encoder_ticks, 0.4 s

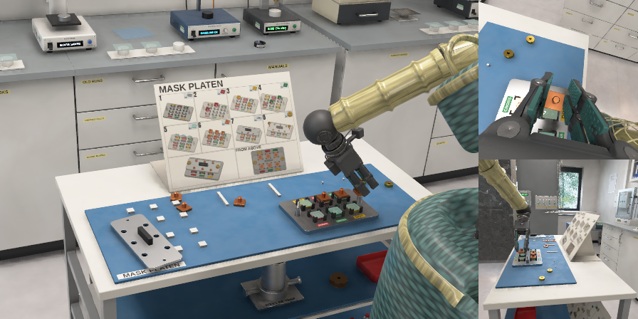R joints 131 29 42 114 -76 -95 -17, 642 -256 103, -9 -64 -76, -99 14 0, 29. Torso joints 572. Camera -551 823 963, 77 -45 -46, -48 -88 6
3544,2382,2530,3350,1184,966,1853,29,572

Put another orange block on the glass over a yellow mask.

3526,2364,2531,3365,1156,997,1847,20,572
